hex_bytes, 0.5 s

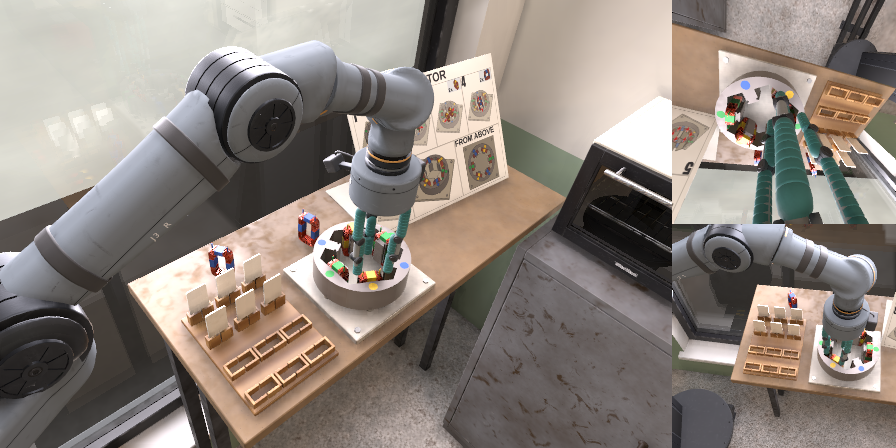R 94 606 580, -1 100 -1, 15 0 -99, 44. Base. Camera 727, 4 67 74, 100 -6 0

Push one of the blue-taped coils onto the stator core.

6184B57CA8AE815C09A73800800800
